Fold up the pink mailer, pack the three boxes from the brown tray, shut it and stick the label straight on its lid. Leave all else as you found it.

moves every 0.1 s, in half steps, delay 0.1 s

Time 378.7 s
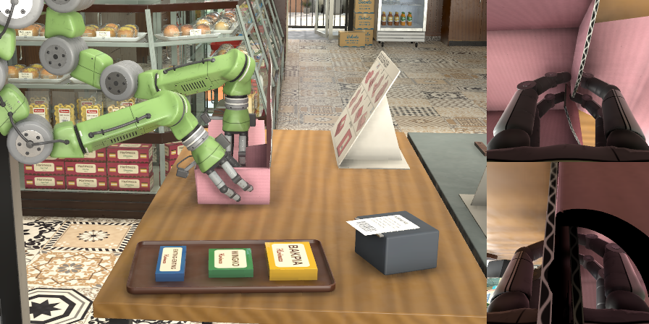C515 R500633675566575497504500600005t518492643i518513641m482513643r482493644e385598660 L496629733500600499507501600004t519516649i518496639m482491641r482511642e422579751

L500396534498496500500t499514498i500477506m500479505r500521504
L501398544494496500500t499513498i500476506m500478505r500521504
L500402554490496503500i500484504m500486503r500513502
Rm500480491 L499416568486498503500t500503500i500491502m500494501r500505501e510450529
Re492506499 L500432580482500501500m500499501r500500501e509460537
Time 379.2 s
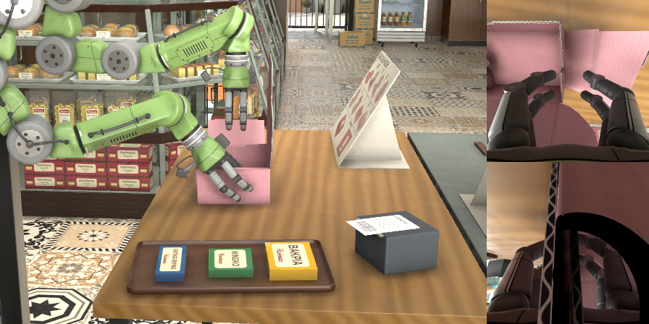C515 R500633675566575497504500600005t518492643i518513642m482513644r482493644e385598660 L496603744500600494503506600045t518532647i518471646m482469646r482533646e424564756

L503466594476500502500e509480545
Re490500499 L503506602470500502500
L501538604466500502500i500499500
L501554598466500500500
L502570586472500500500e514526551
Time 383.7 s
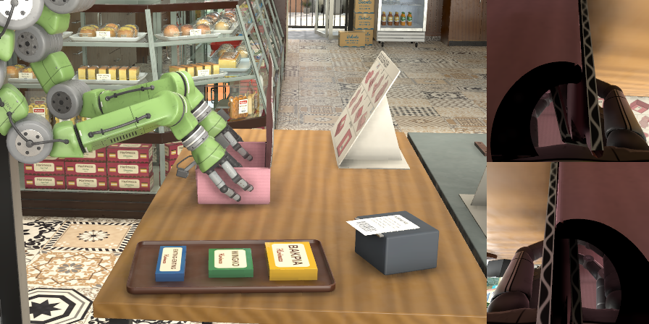C515 R500633675566575497504500600005t518492643i518513642m482514644r482494644e385598660 L500630737567574499501501600020t518511644i518475645m482482645r482511646e386596759

Lt500471481i500539478m500542471r500456465
L500498494t500476485i500523488m500536476r500462471
L500504494t500481489i500516493m500529483r500469479
L500512494t500487493i500507498m500522489r500476486
L500518494t500491496i500501500m500516493r500482490
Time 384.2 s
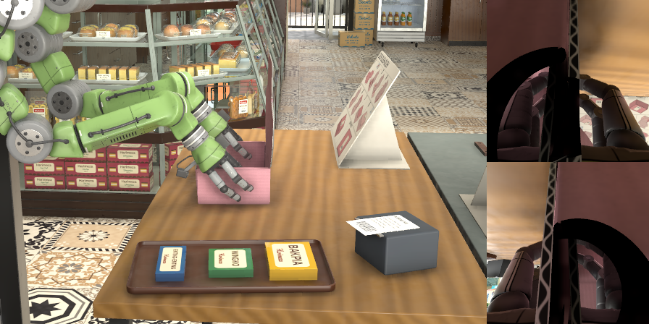C515 R500633675566575497504500600005t518492643i518513642m482513644r482494644e385598660 L501631737567574499501500600003t518507642i518488641m482488643r482507644e386596759

L500528494t500494498i500497502m500512496r500485493
L500534494t500495498i500495502m500510496r500487494
L500540494t500496499i500501500m500509497r500489495
L500536494t500497499i500501500m500508498r500490496
Li500501500m500507498r500491497
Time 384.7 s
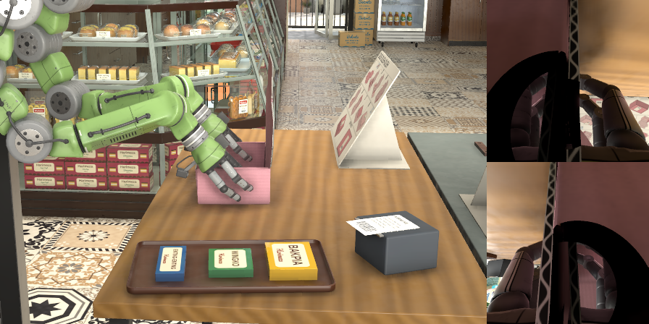C515 R500633675566575497504500600005t518492643i518513642m482513644r482494644e385598660 L501632737568573499501501600008t518508643i518485643m482487643r482508644e386596759

Lt500497499i500498501m500506498r500491497
Lt500497499m500505498r500491497
Rt500508496i500497499m500482492r500516491 Lt500498499r500493497
R500510500t500503499i500499500m500492497r500507497 L500526496t500499500i500500499m500502500r500497499
R498508500t500499500i500501500m500500501r500499500 L498522496t500500499i500501499m500499500r500499500
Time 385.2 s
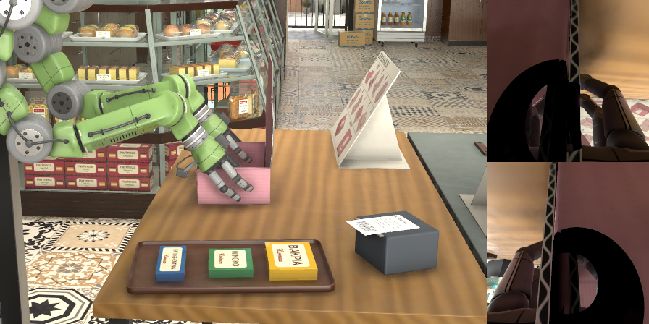C515 R500633675566575497504500600005t518492643i518513642m482514644r482494644e385598660 L500633737566575498502501600010t518510644i518484644m482488643r482509644e386596759

R498506500t500499500i500501500m500501500 L498516498t500501500i500500499r500501500
R498504500t500498500i500502500m500501500r500499500 L498510498t500501500i500498501m500498500
R498500500i500503500m500502499r500498499 L498506498t500502500i500497501m500497500r500501500
R498498500t500495500i500505501m500504500r500495500 L498500500t500505500i500495501m500495501r500504500
R496496500t500486501i500513502m500514501r500482501 L496496500t501514501i500487502m500487502r500516501
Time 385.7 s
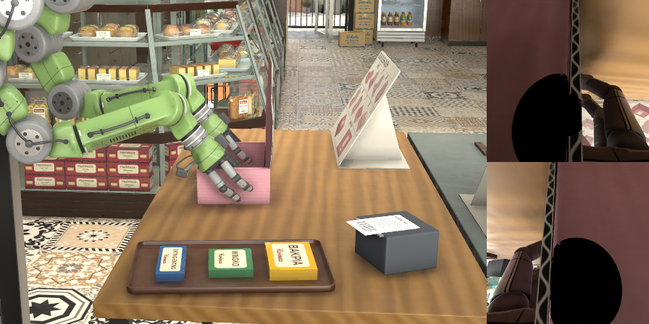C515 R499632675566575497504500600011t518489644i518516642m482516644r482491644e384598660 L500633737565576498502501600014t518512644i518483643m482485644r482512645e386596759

R496494500t500482502i500517503m500516502r500479502 L496490500t501519502i500481503m500482502r500522501
R490468499t500485502i500514503m500512502r500483502 L488458501t501522502i500477503m500478502r500524502
R484434499t500491501m500505501 L480418501t500521501i500477501m500478501r500522501
R480414499t500496501i500502501r500496501 L476398500500500502500t500520500i500478500m500479500r500520500
R480412497500500500500i500499500m500501500 L476400500500500506500t500519500i500480500m500480500r500519500
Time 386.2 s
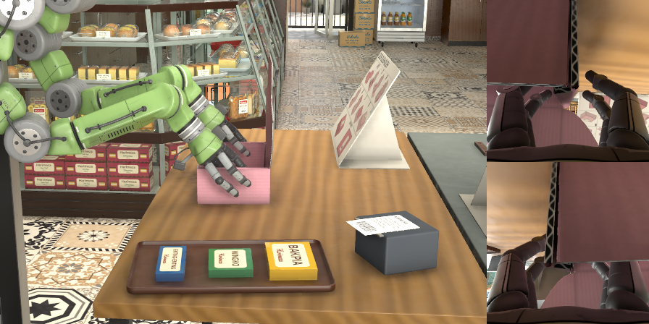C515 R497623675567574497505500600047t518470646i518533646m482531646r482470646e383596660 L497621737567574499501501600069t519540647i518456647m482459647r482540647e384593760

R480422479501500508500i500499500 L482426499501502518500t500513500r500514500
R481434455501502516500 L488458499502502530500i500494500m500493500
R485452435502502522500 L492480499503504538500i500501500
R486468421502502526500 L492486499501504540500t500501500i500503500
R488476415500502528500 L492488499501504540500
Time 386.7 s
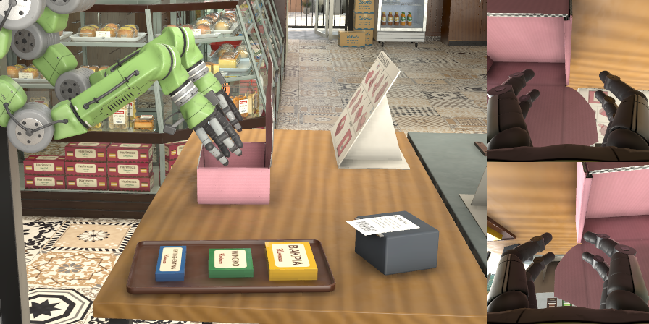C515 R492606665558581497505499600048t518469647i518532646m482532646r482469647e389590660 L493608737548587498503500600099t519556647i518441647m482443647r482556647e397584756

R486476413500502528500 L490490499503504540500
R486476415500502530500e529478492 L490490499503504538500e563456487
R486478417502502528500 L490490501501504538500
R492484442502502522500 L494494500500504526500e544474493
R496492476
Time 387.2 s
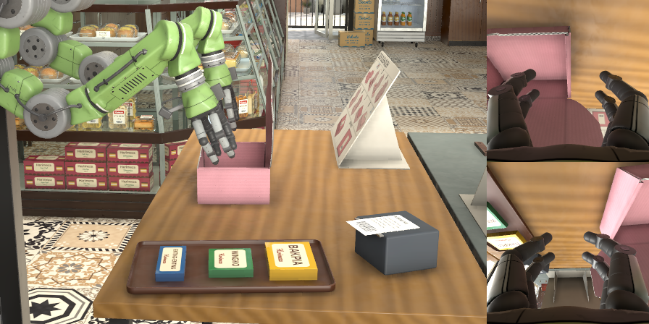C515 R489601643537593498507499600048t518469647i518532646m482532646r482469647e401580656 L490605737516599498507501600098t519557647i518443647m482443647r482556647e412573753

hold
L496498502
hold
R498500500
hold
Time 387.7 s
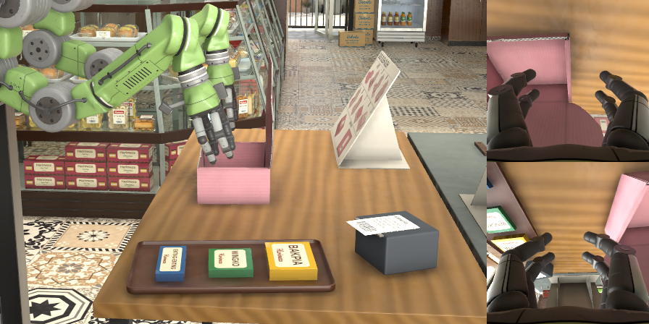C515 R488600642534594498507500600048t518469647i518532646m482532646r482469647e401580656 L490605737514599498507501600098t519557647i518443647m482443647r482556647e412574753

R500502498 L500502500
hold
hold
hold
hold
B500497499
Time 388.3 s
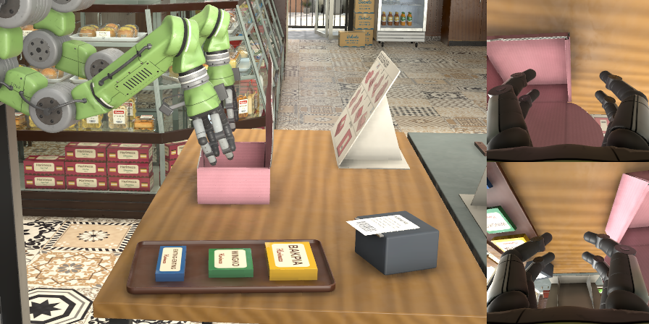C515 R488601641534594498507500600048t518469647i518532646m482532646r482469647e401580656 L490606737514599498507501600098t519557647i518443647m482443647r482556647e412574753

B500491498
B500483496
B500475494
L497496492502500500500 B500468492
B500461490
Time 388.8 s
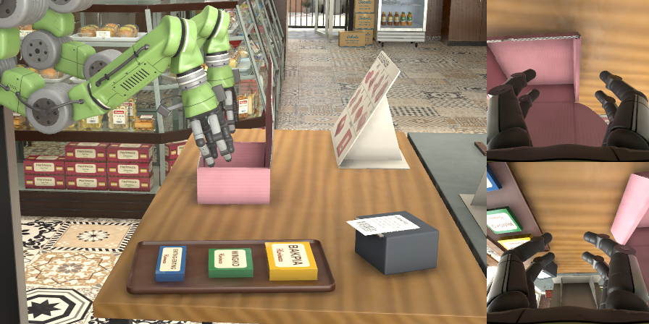C515 R487600632534594497509500600048t518469647i518532646m482532646r482469647e400580645 L490606728514599498509501600098t519557647i518443647m482443647r482556647e412574742

B499454488
B499449487
B499444486
B499441485
B499437484
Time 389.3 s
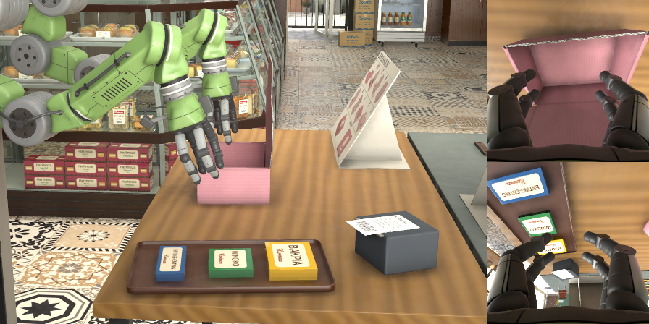C515 R481601600534594495513500599048t518469647i518532646m482532646r482469647e393580616 L488605695514599497513501599098t519557647i518443647m482443647r482556647e411574712

B499435484
B499433484
B499433483
B499433483
B499434483
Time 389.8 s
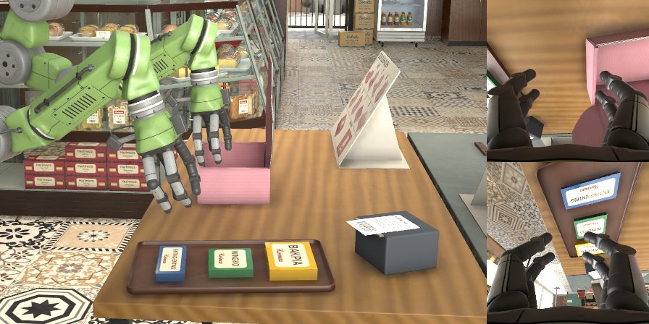C515 R470601558534594494519500598048t518469647i518532646m482532646r482469647e384580579 L483605653514599497519500598098t519557647i518443647m482443647r482556647e407574675

R498498502 B499437484
B499440485
B499444486
B499449487
L499500504 B499454488
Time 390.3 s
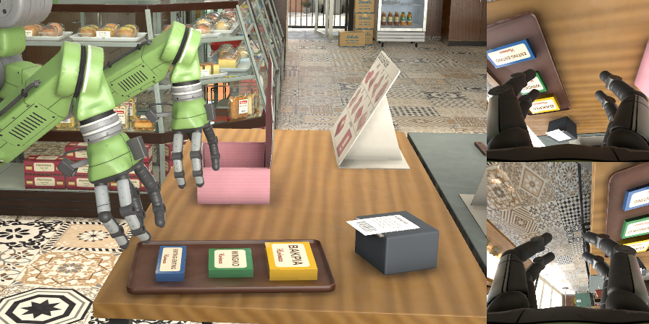C515 R458601520533594492525499597048t518469647i518532646m482532646r482469647e374580548 L476605614514599496525500597098t519557647i518443647m482443647r482556647e402574641

B500460490
B500467492
B500475494
B500482495
B500489497
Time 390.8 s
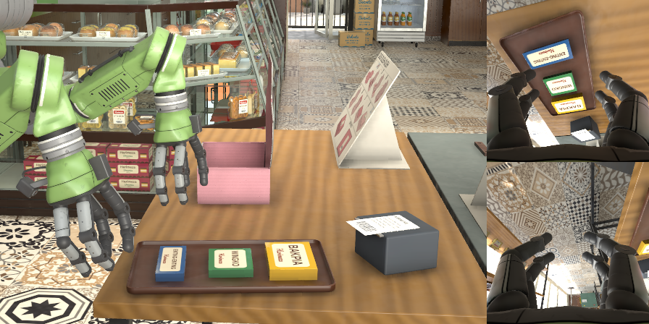C515 R450601499533594491528499596048t518469647i518532646m482532646r482469647e368580531 L472606592513599496528500596098t519557647i518443647m482443647r482556647e399574624

hold
hold
hold
hold
hold
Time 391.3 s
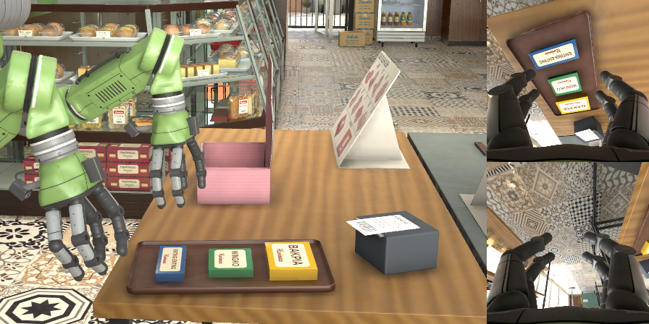C515 R449601498533594491528500596048t518469647i518532646m482532646r482469647e367580530 L471606591513599496528501596098t519557647i518443647m482443647r482556647e398574623

hold
L534498494500524500500
L568498490500546500500
L586500489500556500500
L588500489499556498500
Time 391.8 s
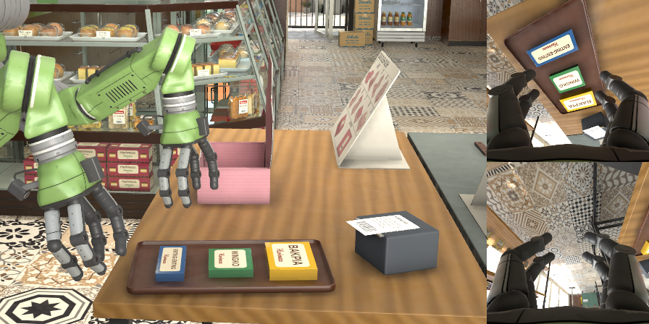C515 R449601498533594491528500596048t518469647i518532646m482532646r482469647e367580530 L480605589512599493548500588098t519557647i518443647m482443647r482556647e410573620

L586500489499556498500
L583502490499558498500
L578510490499558498500
L576520490499556496500
L574534491499556496500
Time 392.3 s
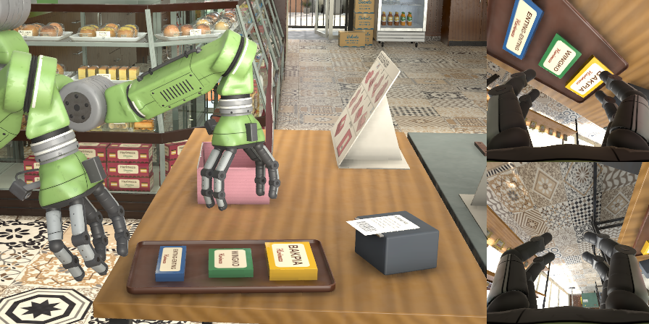C515 R449601498533594490528500596048t518469647i518532646m482532646r482469647e367580530 L503608585506599488585501552098t519557647i518443647m482443647r482556647e431569616

L572544489499558498500
L568552490499556498500
L562550492499552496500
L539532497499534496500
hold
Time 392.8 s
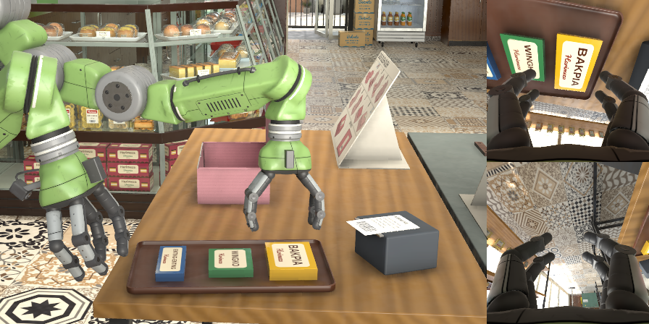C515 R450601498533594491528500596048t518469647i518532646m482532646r482469647e367580530 L521620583499599486600502505098t519557647i518443647m482443647r482556647e447562613

hold
hold
hold
L498524501
L498548501
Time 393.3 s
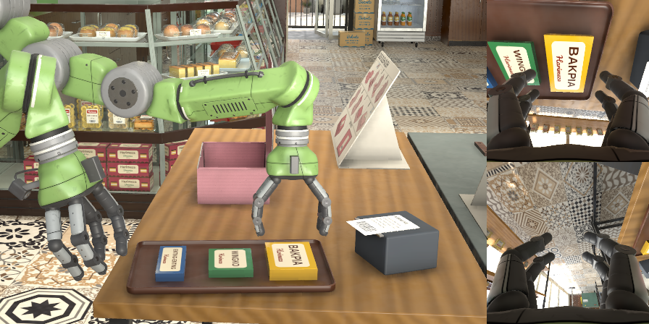C515 R449601498533594491528500596048t518469647i518532646m482532646r482469647e367580530 L521620583500599486600500503098t519557647i518443647m482443647r482556647e447563613

L496556501
L498548501499502498500
L496540501
L496530501
L498516501
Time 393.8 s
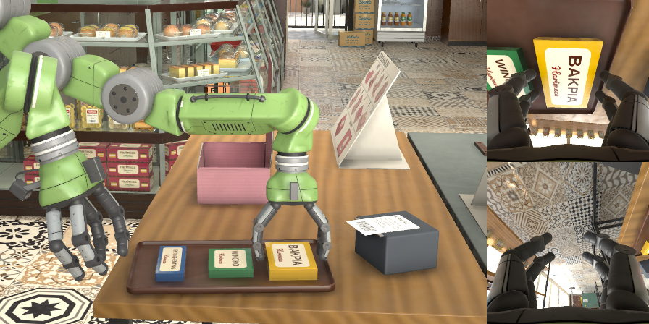C515 R449601498533594491528500596048t518469647i518532646m482532646r482469647e367580530 L521634583500599486600500502098t519557647i518443647m482443647r482556647e447566613

hold
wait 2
L496498501
Lt500497500i500502500m500502500r500499500
Lt500495500i500504500m500505500r500496500
hold
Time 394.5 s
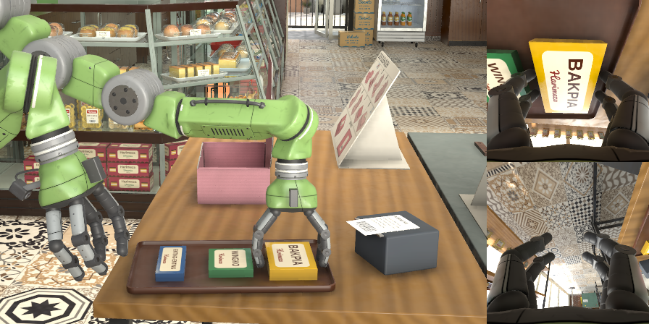C515 R449601498533594491528500596048t518469647i518532646m482532646r482469647e367580530 L521635583500599486600500502096t519555647i518443647m482444647r482556647e447566613

Li500504500m500505500r500496500
Lt500498500i500504500m500505500r500496500
Li500504500m500505500r500496500
Lt500498500i500505500m500505500r500496500
Lt500497500i500505500m500505500r500496500
Lt500497500i500505500m500499500r500501500
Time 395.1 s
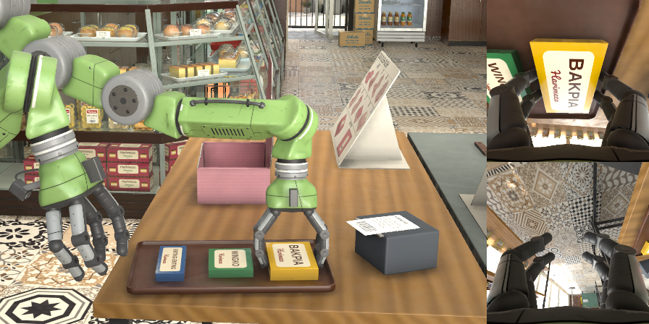C515 R449601498533594491528500596048t518469647i518532646m482532646r482469647e367580530 L521635583500599486600500502083t519549647i518451647m482451647r482550647e447566613

Lt500497500i500505500m500499500
Lt500499500i500504500m500505500r500496500
Lt500494500i500511500m500512500r500489500
Lt500489500i500517499m500519499r500482499
Lt500488500i500519499m500518499r500481499
hold
Li500517499
Lm500517499
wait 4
L496496501
hold
hold
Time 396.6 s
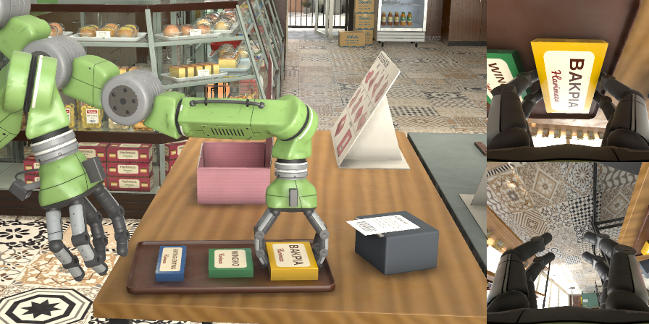C515 R449601498533594491528500596048t518469647i518532646m482532646r482469647e367580530 L521635583500599486600500503079t519548647i518453647m482453647r482548647e447566613

hold
L495464506500498500500
L491430511500494500500
L480412533500484500500
L464414556500474500500
L455422576500468500500
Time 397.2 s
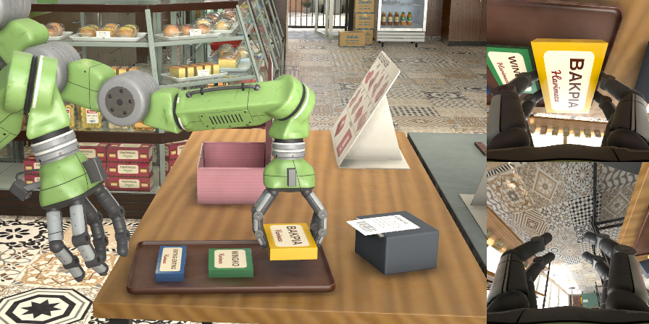C515 R449601498533594491528500596048t518469647i518532646m482532646r482469647e367580530 L519622587502599486599499511079t519548647i518453647m482453647r482548647e441568617

L451434587501464502500e460520541
L447456597501462502500
L446474599501460502500
L442488602499460502500
L441494605499462502500
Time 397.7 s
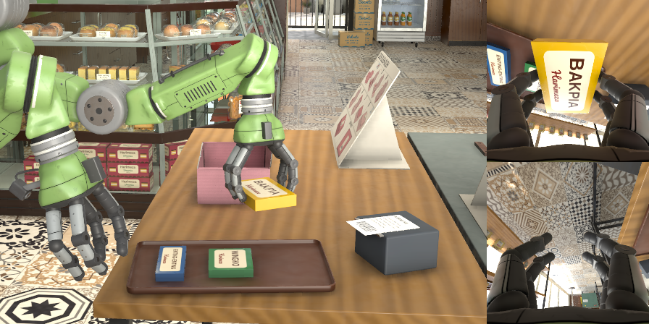C515 R449601498533594491528500596048t518469647i518532646m482532646r482469647e367580530 L506609611507599488590499543079t519548647i518453647m482453647r482548647e427574628

L441500605501462504500
L443500604501462504500
Re502502499 L450498606501462502500e451496533
L460498612501460502500
L475498616501460502500
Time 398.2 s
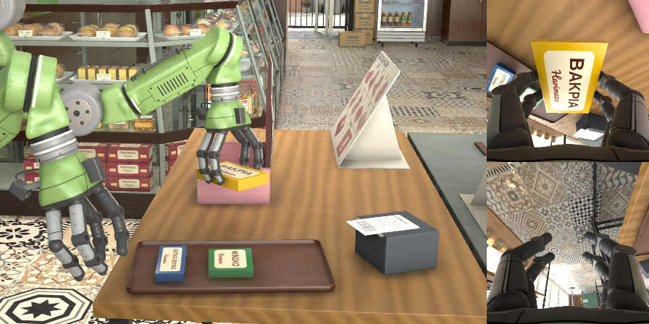C515 R449600498533594491528500596048t518469647i518532646m482532646r482469647e367580530 L492609639511599490570500571079t519548647i518453647m482453647r482548647e414576638

L490500615501462502500
L501498616502462499500
L503498616502462499500
L505498615502462499500
L505496615502462499500
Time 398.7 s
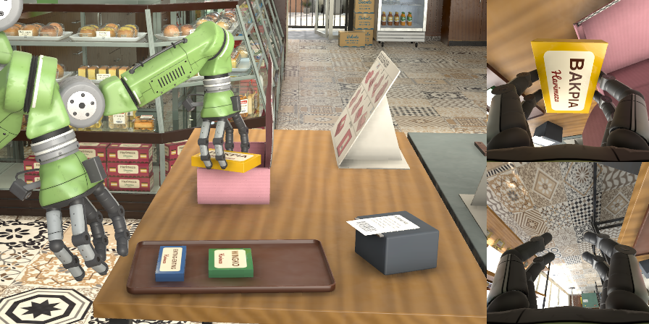C515 R449601498533594491528500596048t518469647i518532646m482532646r482469647e367580530 L491609670513599494541501591079t519548647i518453647m482453647r482548647e416574649

L505496615502462499500
L507496615502462499500
L507496615502462499500
L504496607502464499500e525484551
L501496566502476499500e515492531
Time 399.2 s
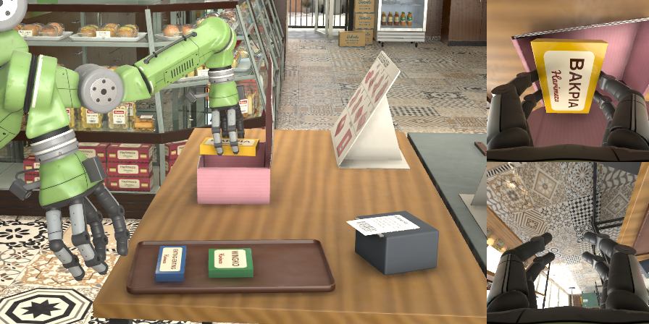C515 R449601498533594491528500596048t518469647i518532646m482532646r482469647e367580530 L493610701513599498507501600079t519548647i518453647m482453647r482548647e423569663

L500494523e505500509
L499494498
hold
hold
hold
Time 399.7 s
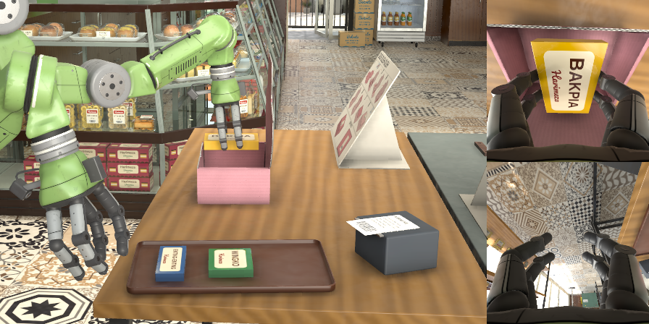C515 R449601498533594491528500596048t518469647i518532646m482532646r482469647e368581530 L494609706514599500500500600079t519548647i518453647m482453647r482548647e424569665

L499498498
hold
hold
hold
L503524497
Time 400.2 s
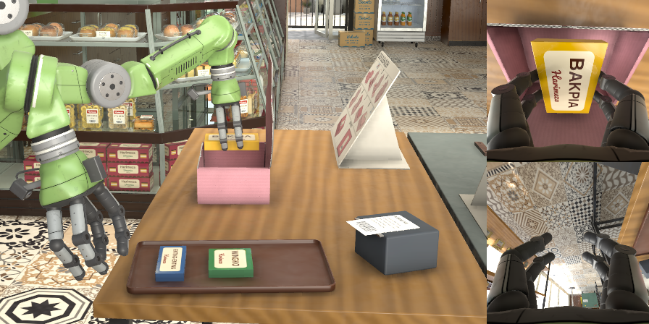C515 R449601498533594490528500596048t518469647i518532646m482532646r482469647e368581530 L494610706513599500500500600079t519548647i518453647m482453647r482548647e424569664

L510552497
L510568497
L504570499501500498500
L499572498
L498566499
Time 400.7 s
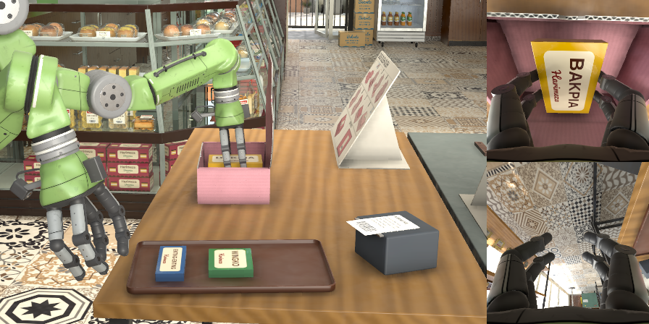C515 R450601498533594490528500596048t518469647i518532646m482532646r482469647e368581530 L496627706514599500500500600079t519548647i518453647m482453647r482548647e423576664

L498550499
L498534499
L498516499
hold
hold
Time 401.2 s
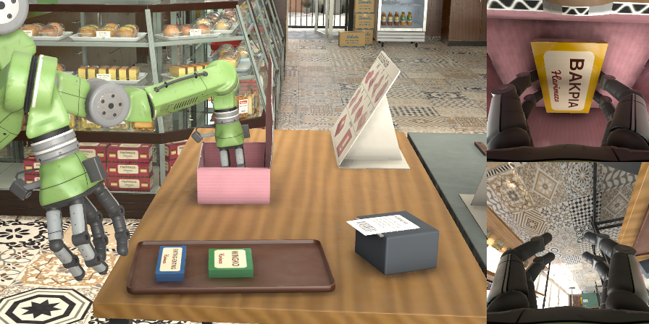C515 R449601498533594490528500596048t518469647i518532646m482532646r482469647e368581530 L496635706514599500500500600079t519548647i518453647m482453647r482548647e423579663

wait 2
Lt500494500i500509500m500509500r500491500
Lt500501500i500500501m500500501r500500501
Li500499500m500499500r500501500
Lt500502500i500499500m500499500r500501500
Lt500502500i500498500m500498500r500502500
Lt500502500i500498500m500498500r500502500
Lt500505500i500493500m500494500r500506500
Lt500504500i500493500r500504500
Li500493500
Li500498500
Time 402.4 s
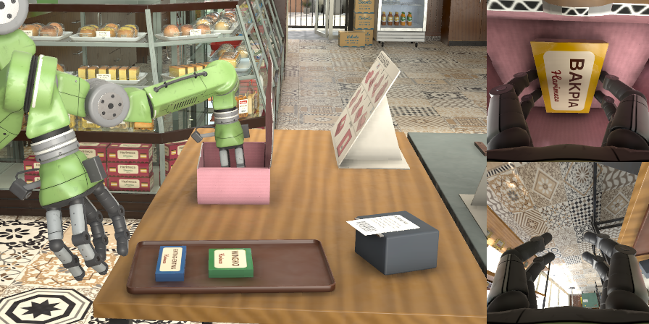C515 R449601498533594490528500596048t518469647i518532646m482532646r482469647e368581530 L496635706514599500500500600094t519555647i518445647m482446647r482555647e423579663

Li500501500
hold
L498480499
L496450499
L496422499
L493404498
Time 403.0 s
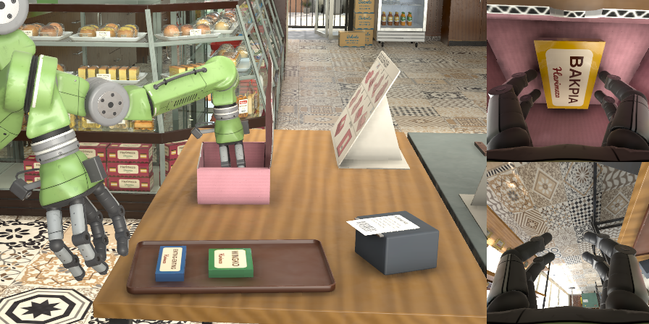C515 R449601498533594490528500596048t518469647i518532646m482532646r482469647e368581530 L496629706514599500500500600095t519555647i518445647m482445647r482555647e423576663

L493408477501508502500
L493430440501520502500
L494458408501532504500
L496480388501538504500
L498494380501542504500
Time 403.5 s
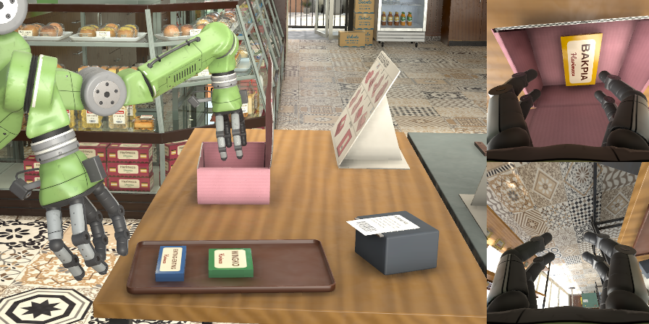C515 R449601498533594490528500596048t518469647i518532646m482532646r482469647e368581530 L495611692513599500516498599095t519555647i518445647m482445647r482555647e421572656

L497500376501542504500
L497502376502542506500
Re502498499 L498502378504542505500e494512452
L497500376501542504500e493510454
L497500376501542504500e493504456
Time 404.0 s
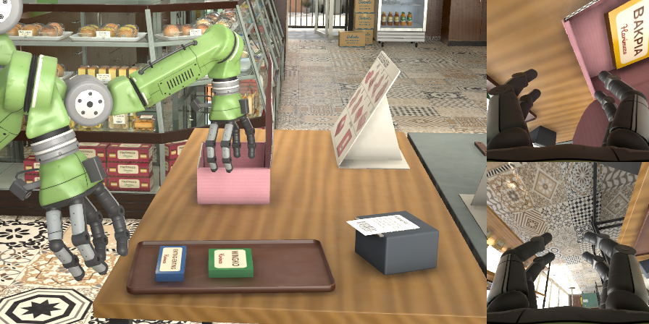C515 R449601498533594490528500596048t518469647i518532646m482532646r482469647e367580530 L494611660509600499552496585095t519555647i518445647m482445647r482555647e418575642

L498498378501542504500e498500457
L496500378501542504500e502496456
Re500500500 L496500380501542504500e502488458
L498500380501542504500
L498500380501542504500
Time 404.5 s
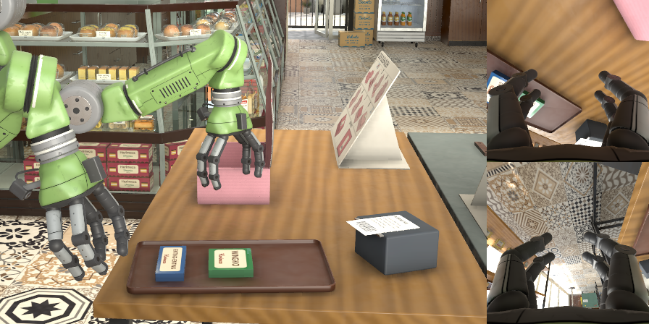C515 R449601498533594490528500596048t518469647i518532646m482532646r482469647e367580530 L494611628505600498580497560095t519555647i518445647m482445647r482555647e418574630

L498500380501542502500
L497506382501542502500
L497516382503544503500
L497530384503546503500
L498544386501546502500
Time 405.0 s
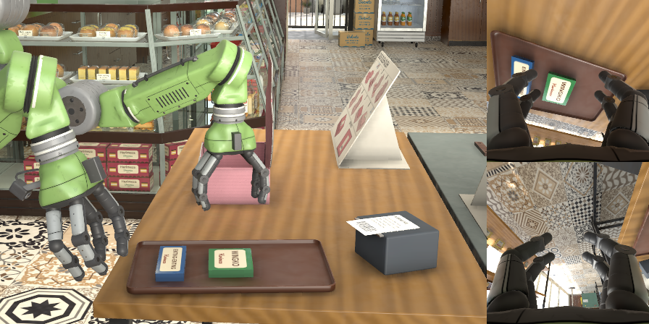C515 R449601498533594490528500596048t518469647i518532646m482532646r482469647e367580530 L494614596501600500597499524095t519555647i518445647m482445647r482555647e423573617

L497540413501536502500
L496520459500518500500
hold
L497498505
hold
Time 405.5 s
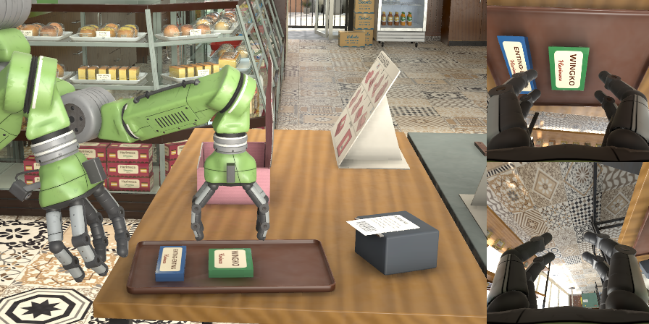C515 R449601498533594491528500596048t518469647i518532646m482532646r482469647e367580530 L493621581500600501600500503095t519555647i518445647m482445647r482555647e424574612

hold
hold
L501498502
L499498504
hold
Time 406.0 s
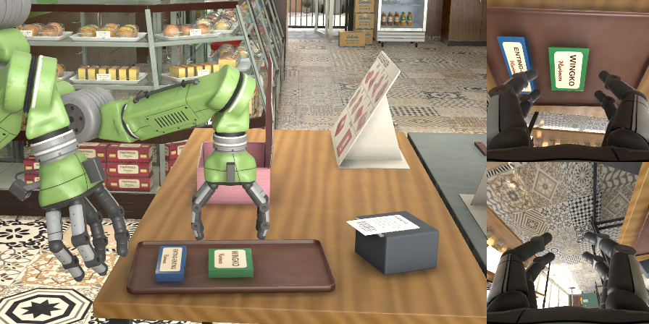C515 R449601498533594491528500596048t518469647i518532646m482532646r482469647e367580530 L494621582500600500600500503095t519555647i518445647m482445647r482555647e424575612

hold
hold
L498524501
L498548501
L499556502
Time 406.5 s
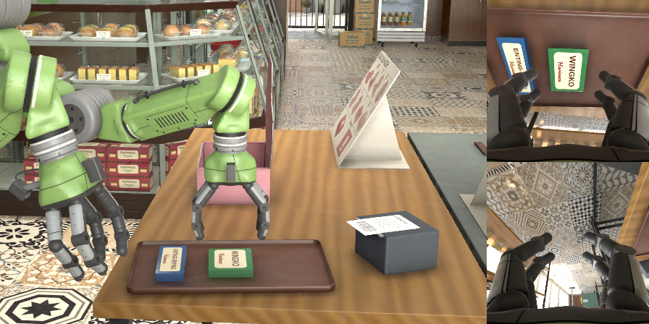C515 R449601498533594491528500596048t518469647i518532646m482532646r482469647e367580530 L493624582500600500600500503095t519555647i518445647m482445647r482555647e424577612

L499548502
L499540502
L498532501
L498518501
Le502510499
